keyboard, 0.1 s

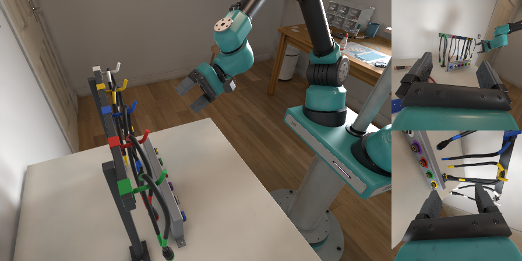R -18 372 574, -74 52 -42, -49 -85 -19, 70. L 464 326 240, -95 -28 15, 16 0 99, 94. Camera 665, 0 65 76, 100 -1 0

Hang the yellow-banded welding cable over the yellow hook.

esc
